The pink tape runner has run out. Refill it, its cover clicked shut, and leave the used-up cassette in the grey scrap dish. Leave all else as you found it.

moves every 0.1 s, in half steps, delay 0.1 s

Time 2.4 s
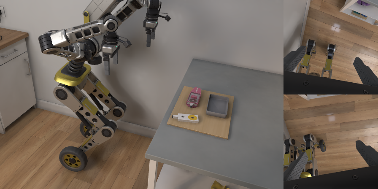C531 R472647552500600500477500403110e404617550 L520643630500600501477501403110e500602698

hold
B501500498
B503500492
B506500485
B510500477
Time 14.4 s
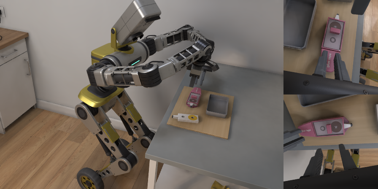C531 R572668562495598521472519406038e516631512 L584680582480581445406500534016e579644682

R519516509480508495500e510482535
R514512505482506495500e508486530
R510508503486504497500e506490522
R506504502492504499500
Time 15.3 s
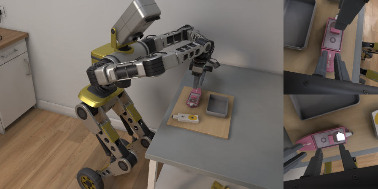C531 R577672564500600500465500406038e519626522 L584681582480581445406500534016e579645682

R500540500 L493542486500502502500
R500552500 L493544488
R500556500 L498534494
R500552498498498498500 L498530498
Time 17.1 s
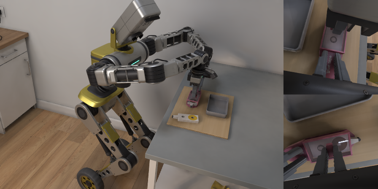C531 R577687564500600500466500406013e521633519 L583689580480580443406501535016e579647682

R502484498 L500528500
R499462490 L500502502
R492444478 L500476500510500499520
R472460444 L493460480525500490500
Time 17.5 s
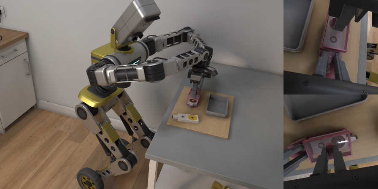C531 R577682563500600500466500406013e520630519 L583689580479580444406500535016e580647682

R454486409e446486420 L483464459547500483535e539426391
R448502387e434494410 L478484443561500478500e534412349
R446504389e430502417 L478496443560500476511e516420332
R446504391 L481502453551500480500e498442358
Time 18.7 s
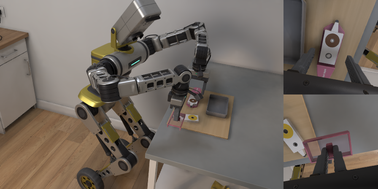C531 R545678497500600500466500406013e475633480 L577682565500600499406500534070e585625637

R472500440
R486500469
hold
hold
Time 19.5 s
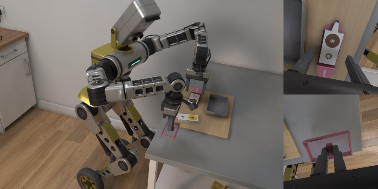C531 R538678483500600500466500406013e467636478 L577684565500600500406500534070e586626637

L502548502
L500532502
L500512500
L500502500
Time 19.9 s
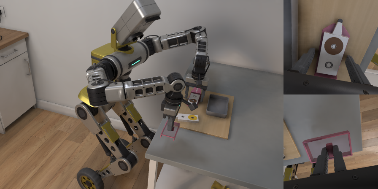C531 R538678483500600500466500406013e467636478 L578694565500600500406500534070e587630636

hold
L500500500500500500460
L500500500500500500460
L500500500500500500460
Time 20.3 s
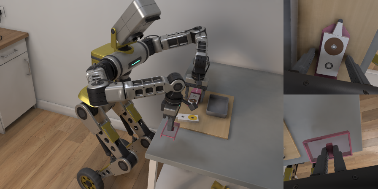C531 R538678483500600500466500406013e467636478 L578694565500600500406500534056e587631636

L500500500500500500490
L500488500500500500490
L500464500500500500490e492478501
L508444495
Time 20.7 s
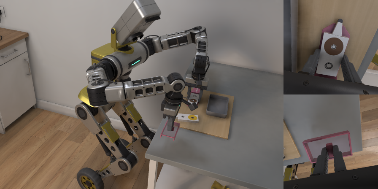C531 R538678483500600500466500406013e467636478 L578693565500600500406500534047e587630636

L521434490
L549448483500498500500
L580476470
L598500463500498498500e499512458
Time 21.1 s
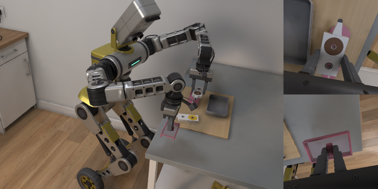C531 R538678483500600500466500406013e467636478 L583680563500600500406500534047e585626635

L600506463500496498500e497514450
L582510470e497518454
L555522482500498498500e498518470
L528522492
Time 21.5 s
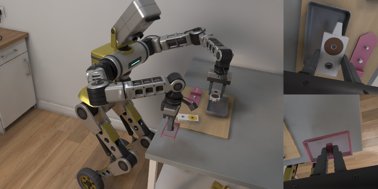C531 R538678483500600500466500406013e467636478 L604681556499600501405499532047e585629625

L510510497
hold
hold
L500520500
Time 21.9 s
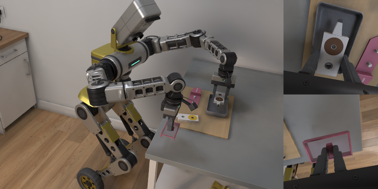C531 R538678483500600500466500406013e467636478 L607683555500600500405500531047e585631623

L500540500
L500548500
L500542500
L500526500
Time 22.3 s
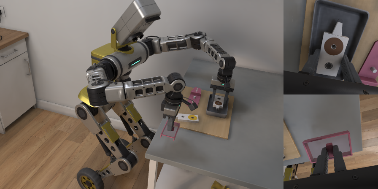C531 R538678483500600500466500406013e467636478 L607691554500600500405500531047e586634623

L500512500500500500511
hold
hold
hold
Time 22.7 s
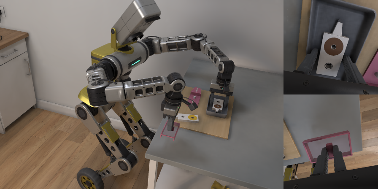C531 R538678483500600500466500406013e467636478 L607694554500600500405500531058e587636623

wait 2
L500472500
L496444498500502500500
L477434486498518500500e487464489
L456442469500540500505
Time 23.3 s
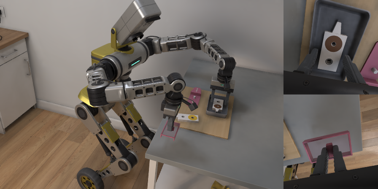C531 R538678483500600500466500406013e467636478 L607688554500600500405500532058e586634623

L430468451500564500500
L413494438500582500506
L405506432500588500500
L403508433500588500503e472504438
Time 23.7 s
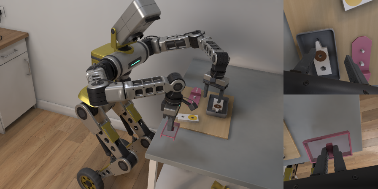C531 R538678483500600500466500406013e467636478 L593680544500600500429500571065e582630615

L405506434500588500500e463498436
L409506436498586500500
L426504447498568500500
L449504463500548500500
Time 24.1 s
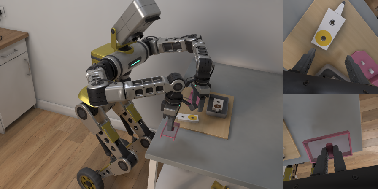C531 R538678483500600500466500406013e467636478 L572682529500600500489500599068e575631601

L475502482500526500500
hold
L500500500
hold
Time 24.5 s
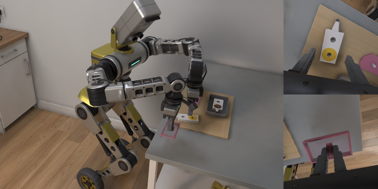C531 R538678483500600500466500406013e467636478 L565682524500600501512499599068e571633596

L500504500
L500522500
L500544500
L498554500
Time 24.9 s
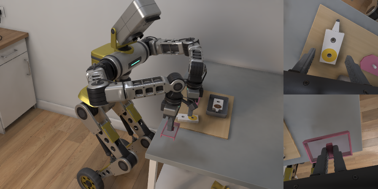C531 R538678483500600500466500406013e467636478 L565684524500600500512500599068e571634596

L498552502498498500500e510520503
L500532500e506510504
L502512500500500500460e500502498
L500504500500500500460
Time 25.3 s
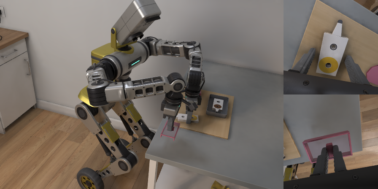C531 R538678483500600500466500406013e467636478 L565695524500600500511500599068e573638596

L498500500500500500460
L500500500500500500490
L500496500500500500490
L500474500500500500490
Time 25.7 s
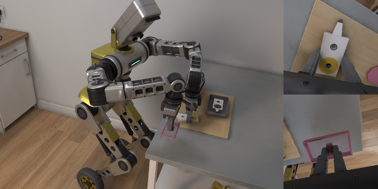C531 R538678483500600500466500406013e467636478 L565695524500600500511500599047e573638596

L500450502500498500500
L505436518500484500500
L513436537500466500500
L520460561500444502500e528464558
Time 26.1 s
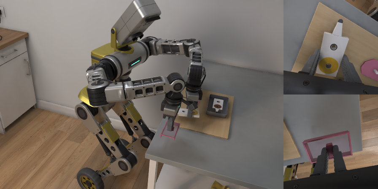C531 R538678483500600500466500406013e467636478 L565686526500600500506500600047e573634598

L526488578500426502500e537472578
L528500588502416502500e536478586
L528502590502414502500
L528502590502416502500
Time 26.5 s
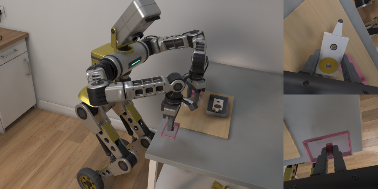C531 R538679483500600500466500406013e467636478 L570681542500600499455501589047e580627614

L528504586502418502500
L525512574502428502500e511492573
L520524561502442500500
L510536533502468500500
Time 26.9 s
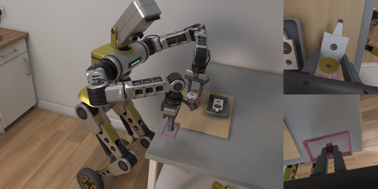C531 R538678483500600500466500406013e467636478 L576682561500600499412500547047e585625633

L505540510500490500500
L502526500
L500508500500500500500
hold
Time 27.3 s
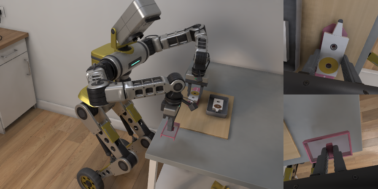C531 R538678483500600500466500406013e467636478 L578689565500600499406500534047e586628637

hold
L500502500
L502508502502500500500
L502514502
L500516500
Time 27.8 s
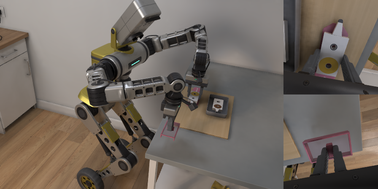C531 R538678483500600500466500406013e467636478 L578690565500600500406500534047e586628637

L498516500
L500516500
L500510500
L500504500
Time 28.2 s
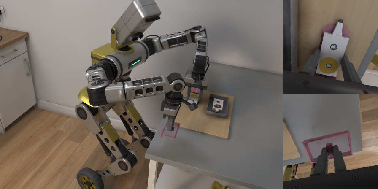C531 R538678483500600500466500406013e467636478 L578694565500600500406500534047e587630636

hold
hold
L500500500500500500500
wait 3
L500500500500500500515
hold
hold
